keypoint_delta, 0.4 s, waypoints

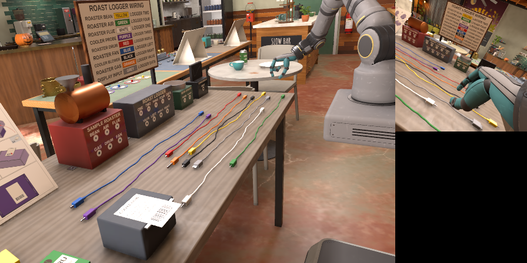R 311 305 1330, -39 88 -28, -87 -26 41, 11, tips 13 20 104, 14 51 103, 5 37 61. Base. Camera 448, -3 37 93, 100 8 0

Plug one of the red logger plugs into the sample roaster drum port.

R455571493530479444522495453t499500501i499507502m501500501
